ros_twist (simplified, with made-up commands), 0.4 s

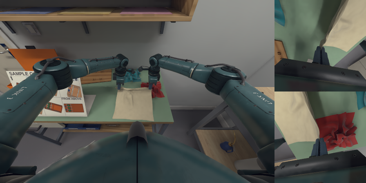R 572 -93 109, 0 6 -100, 100 -5 -1, 2. L 570 131 108, -4 21 -98, -99 -16 1, 3. Base. Head 0 48. Camera 108 0 577, 67 0 -74, 0 -100 0

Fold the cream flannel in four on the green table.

right_twist: {linear: {x: 0.036, y: -0.001, z: 0.000}, angular: {x: 0.00, y: 0.00, z: 0.00}}
right_gripper: {position: 0.000}
left_twist: {linear: {x: 0.019, y: 0.000, z: -0.002}, angular: {x: 0.00, y: 0.00, z: 0.00}}
left_gripper: {position: 0.002}
cmd_vel: {linear: {x: 0.000, y: 0.000}, angular: {z: 0.000}}
head: {pan: 0.00, tilt: 0.00}
